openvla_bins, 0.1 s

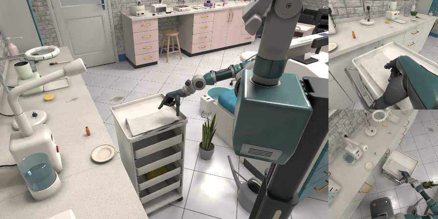R 22 5 1187, -32 94 9, -86 -33 39, 70, tips 15 -12 123, 15 101 125, 6 43 75, -10 40 66, -22 39 60. Camera 1610, -1 -82 -57

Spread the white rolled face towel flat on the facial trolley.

129 125 135 131 140 130 185 128 128 128 128 128 128 128 128 128 128 128 128 128 128 128
